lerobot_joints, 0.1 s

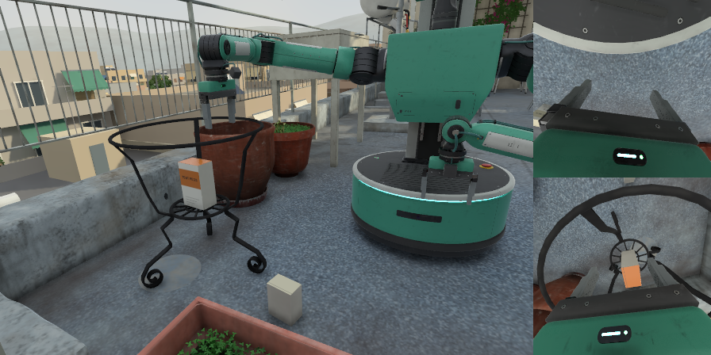R joints 120 67 -120 82 100 -90 109, 590 -561 543, -1 -3 -100, 99 -13 -1, 91. L joints 46 30 -79 129 52 -102 91, 341 69 291, 0 0 -100, 0 100 0, 110. Torso joints 116. Camera 1353 27 693, -82 -47 -34, -48 88 -5
{"right_j1.pos": 120.2, "right_j2.pos": 67.0, "right_j3.pos": -120.4, "right_j4.pos": 82.0, "right_j5.pos": 100.0, "right_j6.pos": -90.2, "right_j7.pos": 109.4, "right_grip.pos": 83, "left_j1.pos": 46.4, "left_j2.pos": 30.0, "left_j3.pos": -79.3, "left_j4.pos": 128.8, "left_j5.pos": 52.5, "left_j6.pos": -102.5, "left_j7.pos": 90.9, "left_grip.pos": 100, "t1.pos": 115.8}

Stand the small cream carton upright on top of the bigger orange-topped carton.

{"right_j1.pos": 122.1, "right_j2.pos": 62.8, "right_j3.pos": -120.5, "right_j4.pos": 84.6, "right_j5.pos": 102.0, "right_j6.pos": -91.7, "right_j7.pos": 115.9, "right_grip.pos": 80, "left_j1.pos": 46.4, "left_j2.pos": 30.0, "left_j3.pos": -79.3, "left_j4.pos": 128.8, "left_j5.pos": 52.5, "left_j6.pos": -102.5, "left_j7.pos": 90.9, "left_grip.pos": 100, "t1.pos": 115.8}
